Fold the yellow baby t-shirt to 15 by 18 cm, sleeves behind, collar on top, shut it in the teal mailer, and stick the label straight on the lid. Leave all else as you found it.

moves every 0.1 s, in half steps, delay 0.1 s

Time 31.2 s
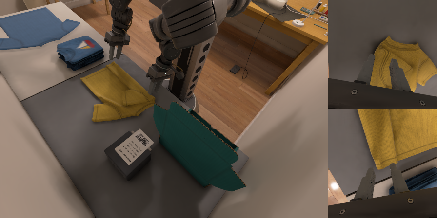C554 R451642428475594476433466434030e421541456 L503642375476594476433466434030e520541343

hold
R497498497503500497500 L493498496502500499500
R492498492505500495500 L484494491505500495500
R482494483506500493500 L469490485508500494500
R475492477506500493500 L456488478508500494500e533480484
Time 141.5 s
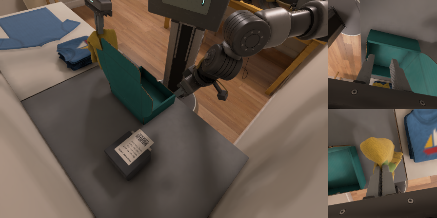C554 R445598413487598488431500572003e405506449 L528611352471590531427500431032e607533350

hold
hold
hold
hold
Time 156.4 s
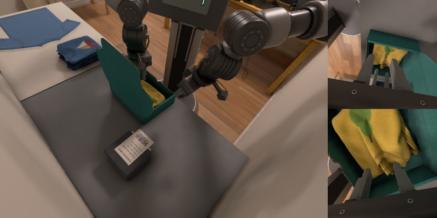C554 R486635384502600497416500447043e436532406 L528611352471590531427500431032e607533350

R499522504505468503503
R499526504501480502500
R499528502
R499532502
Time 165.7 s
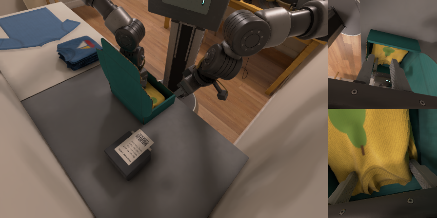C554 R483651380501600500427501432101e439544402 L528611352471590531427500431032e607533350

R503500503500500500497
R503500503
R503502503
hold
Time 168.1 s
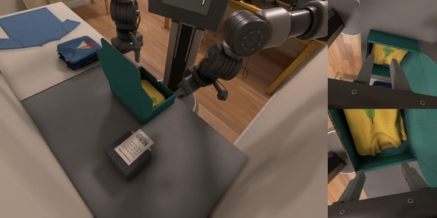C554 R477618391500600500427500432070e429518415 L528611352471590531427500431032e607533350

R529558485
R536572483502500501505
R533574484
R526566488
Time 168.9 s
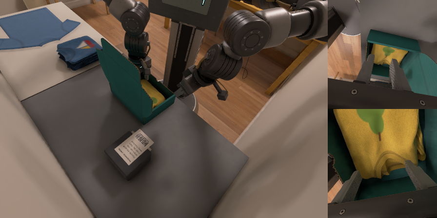C554 R486641386500600501427501432086e439537403 L528611352471590531427500431032e607533350

R502530501
R500526500
R498518499
R498512501
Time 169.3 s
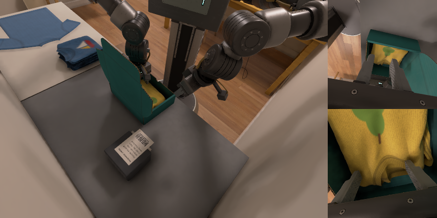C554 R486648386500600501427501432086e440542402 L528611352471590531427500431032e607533350

R498504499
R497502497
R493500494
R490500491
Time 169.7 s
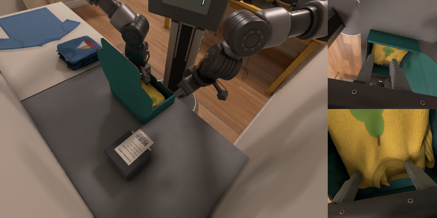C554 R486650386500600500427500432086e440543402 L528611352471590531427500431032e607533350

R489500489
R489500489
R489500489
R490500491
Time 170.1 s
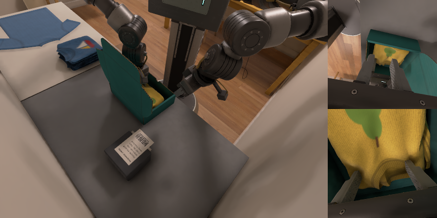C554 R484650384500600500427500432086e439543403 L528611352471590531427500431032e607533350

R491500494
R495500495
hold
hold
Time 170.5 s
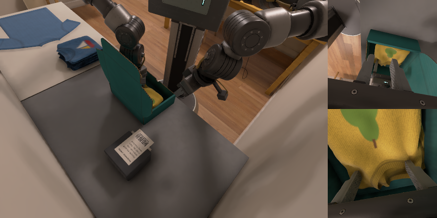C554 R482650382500600500427501432086e438543403 L528611352471590531427500431032e607533350

R500494500
R500484500
R500472500
R500462500
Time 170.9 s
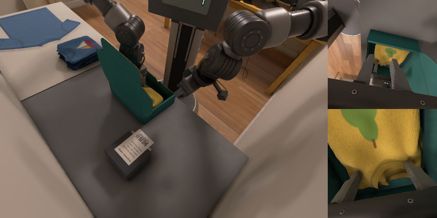C554 R482648382500600500427500432086e438542403 L528611352471590531427500431032e607533350

R500456500
R499452502500500500495
R493444512
R486434523500500500493e486440523
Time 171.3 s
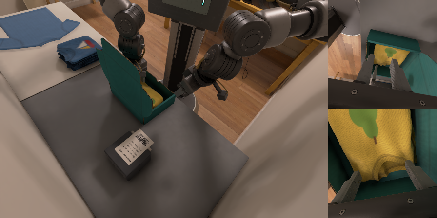C554 R482639382500600500427500432082e436535405 L528611352471590531427500431032e607533350

R479426534e475434533
R474426543500500500495
R475438541
R482456530
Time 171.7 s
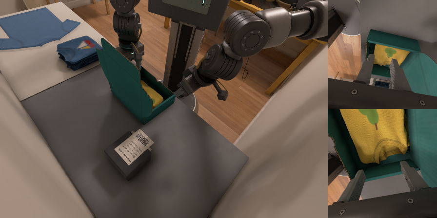C554 R478624389500600500427500432070e431522412 L528611352471590531427500431032e607533350

R490476516
hold
hold
hold
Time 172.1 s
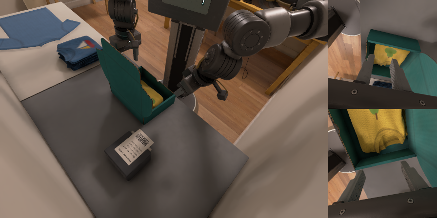C554 R475618393500600500427500432070e427518416 L528611352471590531427500431032e607533350

R500498500498500499497 L500498500495512505500
R500494500497500497494 L498496499490526508500
R498490501497500497500 L498494499489534510500
R495486505497500497497 L498492499489534511500
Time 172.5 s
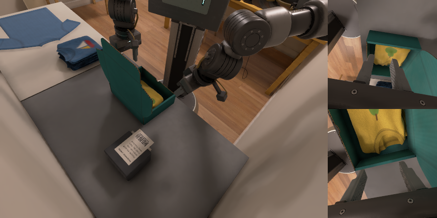C554 R475618393501600499427500432064e426517417 L528610352471591531421496438032e606532350

R495482505495500495500 L496488499487534511500e497478505
R495478505495500495500 L497486497487534509500
R492474506497500497500 L495484497489534510500
R492472508497500497495 L495484497489534510500
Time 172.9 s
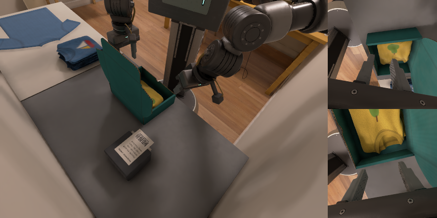C554 R474614393504600496427500432061e423516421 L527608351472591530409485461032e605528351

R492470508495500495500 L497484497489532510500
R490468508495500495497 L495480497489532511500
R488466507497500497500 L493478496489534511500
R489468510497500497497 L493480496489534510500
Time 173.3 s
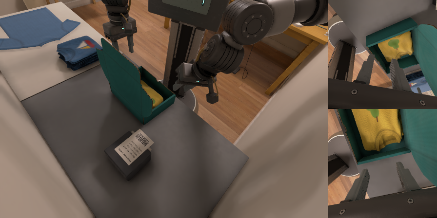C554 R472608395507599492427500432053e418512427 L526605350472591529404475486032e604524352

R489468510495500497500 L493480494489534510500
R488468507495500495497e480480536 L493480494489534510500
R488470507497500495500 L491480494489532510500
R490472508497500497497 L491480494489532510500
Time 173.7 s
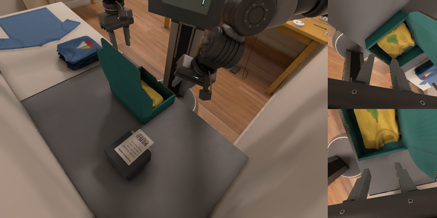C554 R470601397510599489427500432047e414508434 L525600349473592529406468513032e602520353

R490472508495500497500 L491484494489534510500
R490476506495500495497 L492484492489534510500
R491480504497500495500 L491484494489534510500
R491484504497500497497 L491486494489534510500e487478511
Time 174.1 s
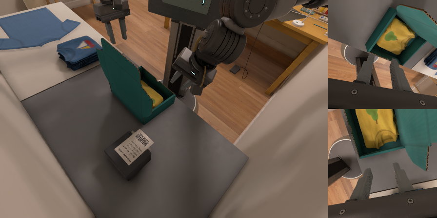C554 R467595398513598486427500432041e410506441 L523597348473592528415464538032e599516354

R491488502497500497500 L491490494491532510500
R491492502497500497500 L491492494491532510500
R492496498497500497500 L491494494489534510500
R492498498497500497500 L490496491489534510500
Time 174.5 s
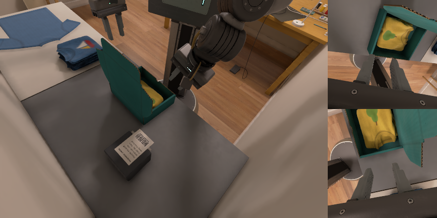C554 R465592399515597483427500432038e407506445 L521594346474592528430461560032e596513356

R488500497 L490498491489534510500
R487500494499500498500 L488498491489534510500
R487500494 L487498488489534510500
R485500494498500499497 L485498488489534510500
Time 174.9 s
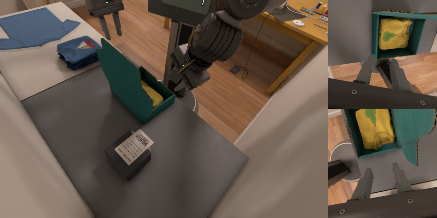C554 R463592398517597482427500432038e404508448 L519593344474593527451463579032e592511357

R484502491498500499500 L483498487489534510500
R484502490499500498500 L481498487489534510500
R484500490499500498500 L479498484490534508500
R482500489 L479498484492534508500
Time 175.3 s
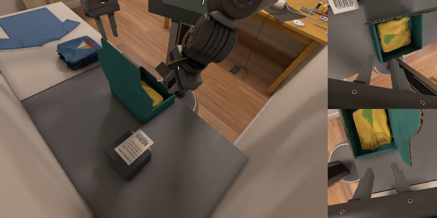C554 R460592396518596481427500432035e402510450 L515593342475593527475467591032e587510358

R482500491498500499500 L479498484491534510500
R482500489 L479500484489532510500
R482500489497500497500 L481500485489532510500e473506501
R482500489 L479498484489534510500e473508501
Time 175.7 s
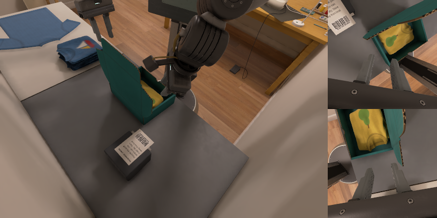C554 R456592394519596480427500432035e401511451 L511593338475593526500473596032e580509360

R482500489 L479500484489534510500e472508503
R484502490498500499497 L481500487492534508500e472508505
R484500490 L483500487492534508500e472508505
R486500490498500499500 L485498488489534510500e476504504
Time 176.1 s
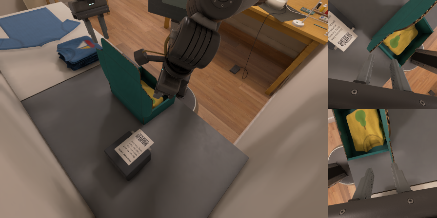C554 R452593392521595478427500432035e399513453 L506593335476593526526481595032e574511361

R488500491499500498500 L487498488489534510500e478504504
R490500491 L488500491490534508500e479508503
R491500494498502499500 L489500493492534508500
R493500494496500499500 L489500493491534510500
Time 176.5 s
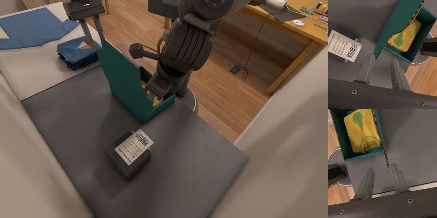C554 R450593390522595477427501432032e398515454 L503593332476594525551490586032e569512361

R497500497 L493500494489534510500
R499498498499500498500 L497498497490532508500e491504502
R498498499 L500498500495520505500
hold
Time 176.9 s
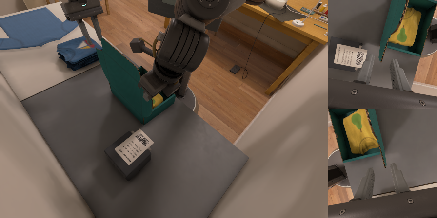C554 R449593389523594476427500432032e397515455 L502592331477594524571499571032e567513362

R500500500
hold
R502502501500500500497 L500500500500500500497
R502510494500500500496 L500508500500500500496
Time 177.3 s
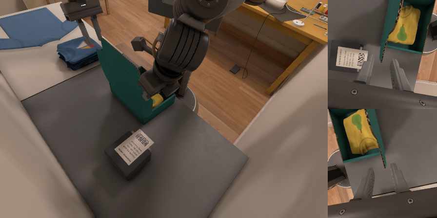C554 R448593389523594475427500432032e397516455 L502592331477594525573500568032e567513362

R503518490 L499518502
R505526489498500499497 L497528505502500501497
R509530490e505510483 L494532507
R511532490500500500497 L492532508500500500497
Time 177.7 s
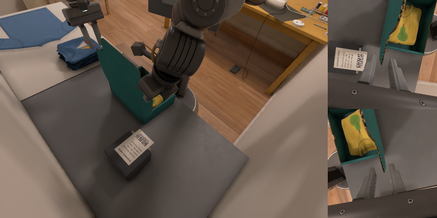C554 R449597387523594475427500432025e397518453 L501597332477594525573500568025e567515361

R508532492 L493532511
R508528494500500500497 L494528509500500500497
R505522495 L495522505
R503512497500500500497 L497512503500500500497
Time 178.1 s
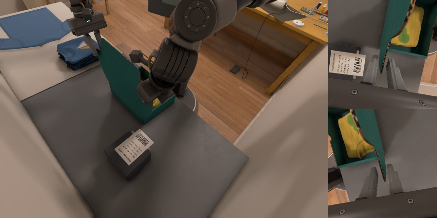C554 R451603385523594475427500432019e397520449 L500603334477594525573500568019e566519360

hold
hold
R502500501498500499497 L500498500500500500497
R500500500 L500500500
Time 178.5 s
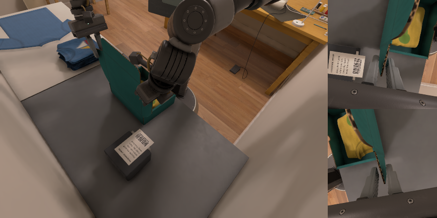C554 R451604385523594475427500432013e398521448 L499604334477594525573500568012e566520359

R500500500500500500497 L500500500500500500497
hold
R502498501500500500497 L500500500500500500497
hold
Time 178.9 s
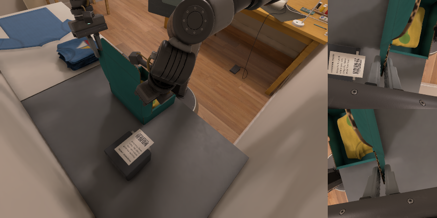C554 R451604385523594475426500432005e397521448 L499604334477594525573500568003e566520360

R499500502500500500497 L500500500500500500497
hold
hold
L502500501500500500508
hold
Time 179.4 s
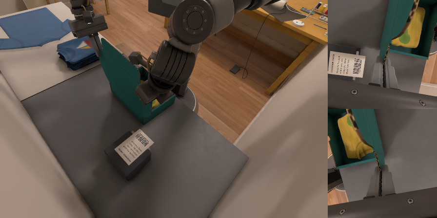C554 R451604385523594475427500432002e397521448 L499604334477594525573500568002e566520360

R498500499499500502508
hold
hold
hold
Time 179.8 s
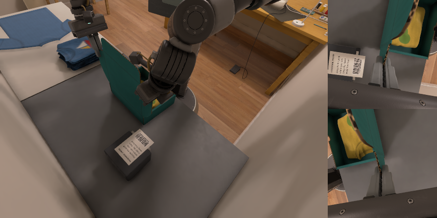C554 R451604385523594475427500432003e397521448 L499604334477594525573500568003e566520359

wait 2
R501500502500508500500 L502500501498494499500
R503500505500516500500 L504500501498486499500
R505500505500524500500 L505500503498476499500
R505500505500530500500 L507500506500468500500
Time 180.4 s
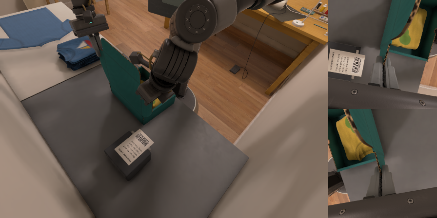C554 R452604385521594473422500438003e398521448 L500604334475594523568500573003e568519359

R507500506500536500500 L508500508500464500508
R509500506502538501500 L508500508500462500500
R509500505502538501508e520480480 L506500508500462500500
R509500505502538501500 L506500508502462501500
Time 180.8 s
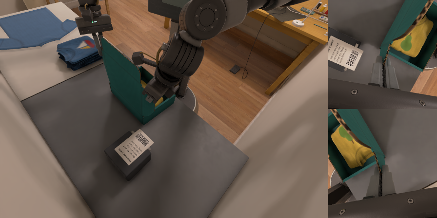C554 R453604386514594468409500459003e399520446 L501604336470594515547501588003e576519357

R509500505500538500500 L506500510502462501500
R512500503500538500500 L504500509500462500508
R510500501502538501508 L501500511500462500500
R510500501502540501500 L501500511500460500500
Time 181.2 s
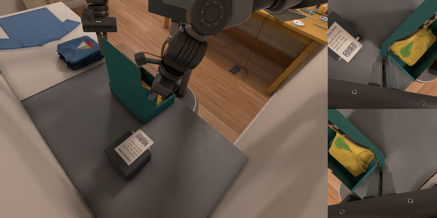C554 R455604387505594466401500486003e403516442 L502604338467594507521501598004e581519355

R510500501500540500500 L501500511500462500500
R512500501500538500500e542474466 L501500511500462500500
R511500499500538500500 L499500510500462500500
R511500499500538500500 L497500512500462500500
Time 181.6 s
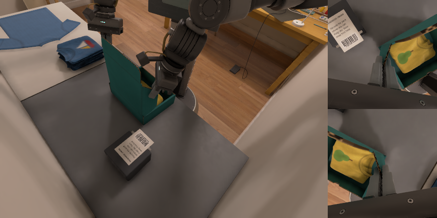C554 R458604387495594466401500514003e411512434 L502604340466594497493501600003e584520355

R509500496500538500500 L497500512500462500500
R509500496500538500500 L497500512500462500500
R509500496500538500500 L495500509500462500500
R509500496500538500500 L495500509500462500500
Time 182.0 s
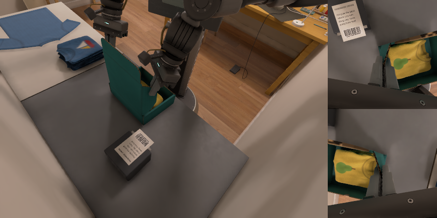C554 R460604386486594469409500541003e420508427 L501604342468594488466501594003e582519355

R509500496500538500500 L495500509500464500500
R508500494500534500500 L495500509500466500500
R505500495500530500500 L496500507500470500500
R505500495500526500500e529492485 L497500505500476500500
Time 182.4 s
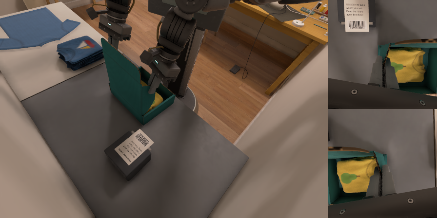C554 R461604385478594473422500563003e428507422 L500604344472594480443500582003e578519356

R505500497500520500500 L497500505500480500500
R502500499500514500500 L497500503500484500500
R502500501500510500500
R500500500 L499500502501496498500
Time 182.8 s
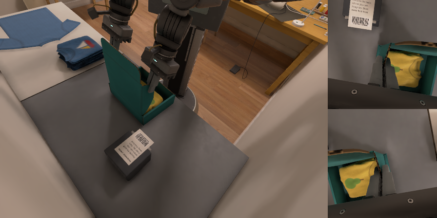C554 R462604384475594476431500572003e433506419 L500604345474594477433500574003e575519357

hold
hold
R500500500500500500507 L499500502500488500507
L497500503500476500500
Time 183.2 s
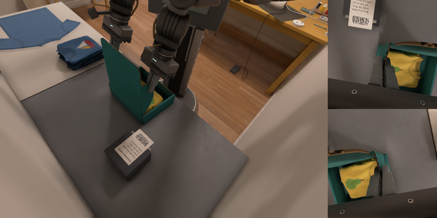C554 R462604384475594477432500573003e433506419 L500604345475594476432500573003e574519357

L492500506500466500500
L492500506500462500500
L490500506500462500500e460494518
L493500504500462500500
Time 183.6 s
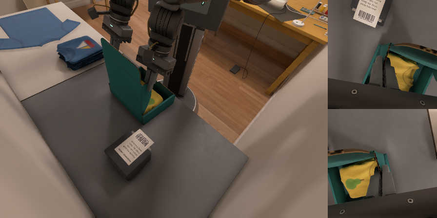C554 R462604384475594477431500573003e433506419 L498604346481594471416500554003e569518359

L493500504500462500500
L491500502500466500500e459492520
L493500502498470499500e462482525
L495502503498476499500
